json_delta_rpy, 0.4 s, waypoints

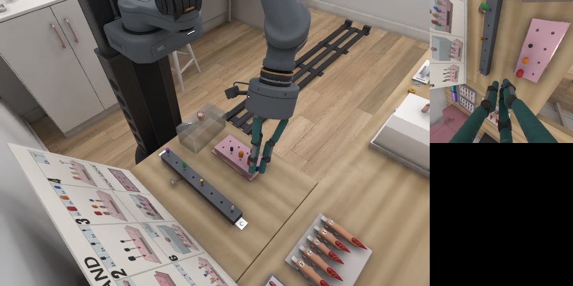R 633 -127 87, 18 -39 -90, -81 46 -36, 13. Base. Camera 805 -410 577, -46 42 -78, 71 70 -4

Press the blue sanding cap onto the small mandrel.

{"arm": {"position": {"x": -41.0, "y": 12.7, "z": 9.1}, "rotation": {"roll": -26.9, "pitch": -2.3, "yaw": 8.8}, "grip": 0.06}}
